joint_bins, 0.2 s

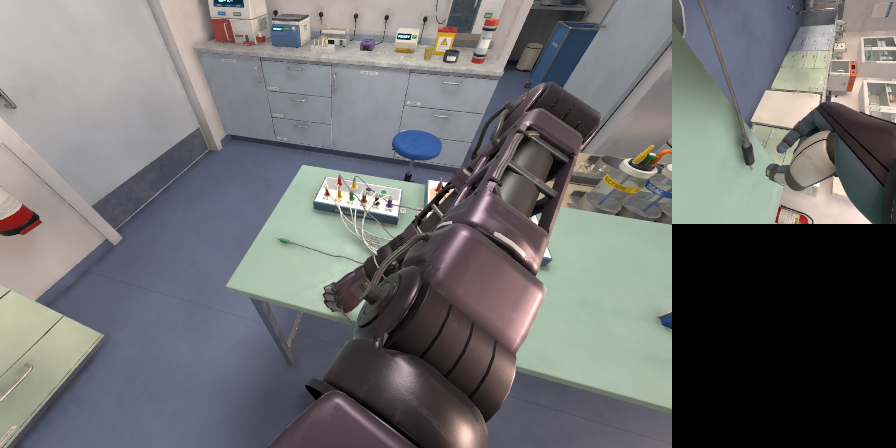R joints 23 107 -93 134 53 23 -68, 242 -274 896, 71 2 -71, -2 100 1, 7, tips 13 25 104, 13 54 106, 5 36 62, -8 34 55, -18 33 50. Torso joints 693. Base. Head -56 48. Camera 93 -69 1413, 37 -56 -74, -83 -55 0

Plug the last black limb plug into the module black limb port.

125 122 123 128 169 133 89 24 128 128 128 128 128 128 128 128 128 128 128 128 128 128 128 128 128 128 128 128 128
